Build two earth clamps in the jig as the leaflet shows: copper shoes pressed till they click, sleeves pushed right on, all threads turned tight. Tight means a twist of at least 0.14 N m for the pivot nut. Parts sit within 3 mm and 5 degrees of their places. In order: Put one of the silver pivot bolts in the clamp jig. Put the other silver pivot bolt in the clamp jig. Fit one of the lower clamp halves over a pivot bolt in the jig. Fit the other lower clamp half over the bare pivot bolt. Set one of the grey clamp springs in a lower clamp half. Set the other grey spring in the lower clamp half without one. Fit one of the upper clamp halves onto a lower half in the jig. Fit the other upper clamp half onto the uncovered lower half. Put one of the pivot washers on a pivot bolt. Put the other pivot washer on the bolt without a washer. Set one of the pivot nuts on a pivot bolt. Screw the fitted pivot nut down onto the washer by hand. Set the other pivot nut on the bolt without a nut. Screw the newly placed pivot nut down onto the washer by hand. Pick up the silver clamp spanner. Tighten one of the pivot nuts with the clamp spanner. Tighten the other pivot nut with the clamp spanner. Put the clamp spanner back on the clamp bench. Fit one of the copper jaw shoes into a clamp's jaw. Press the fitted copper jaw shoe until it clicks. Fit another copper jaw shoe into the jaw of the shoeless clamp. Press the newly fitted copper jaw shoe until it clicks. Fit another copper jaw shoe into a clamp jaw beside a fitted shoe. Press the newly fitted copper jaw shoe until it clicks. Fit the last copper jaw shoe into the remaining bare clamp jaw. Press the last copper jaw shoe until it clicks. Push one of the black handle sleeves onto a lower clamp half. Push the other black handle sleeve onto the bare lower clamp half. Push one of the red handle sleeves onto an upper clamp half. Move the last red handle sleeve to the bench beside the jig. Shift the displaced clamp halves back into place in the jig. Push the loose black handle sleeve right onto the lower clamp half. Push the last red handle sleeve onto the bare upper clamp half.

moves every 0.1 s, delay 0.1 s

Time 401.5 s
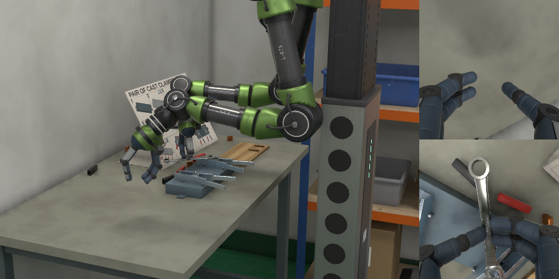C516 R481673777501600501480500598004t500489629i512509631m488510631e561612777 L447658691475597505413480455034t500526646i512475647m488475647e556609662

hold
R501500501498500499500
R502501502496500499500
R503502503495500499500
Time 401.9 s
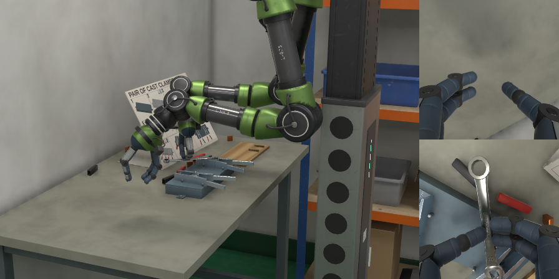C516 R481673777502600498480503598004t500489629i512509631m488510631e560612777 L447658691475597505413480455034t500526646i512475647m488475647e556609662

R503503503494500499500t500522482m500482487
R504502502
R505501503
R506499503
